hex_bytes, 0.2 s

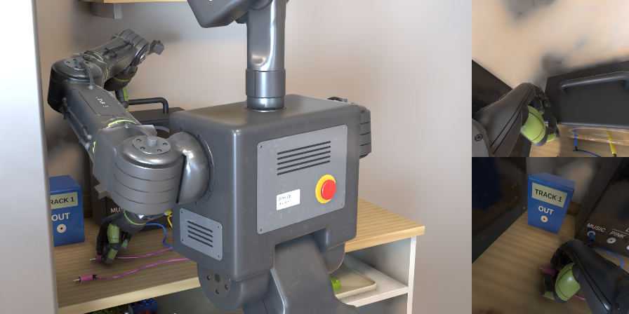R -304 628 1500, -36 92 -16, -40 0 92, 13, tips 17 27 106, 17 67 108, 6 44 74, -10 41 66, -21 39 59. L -290 346 1668, 6 99 16, 80 4 -60, 11, tips 17 -28 106, 18 -66 108, 7 -43 74, -10 -40 66, -21 -39 59. Base. Camera 627, 0 25 97, 100 0 0

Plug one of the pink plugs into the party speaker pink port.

7E87FD823800800800DCC800800800800800800800800800800800800800800800800800800800800800E1E800800800800800800800800800800800800800800800800800800
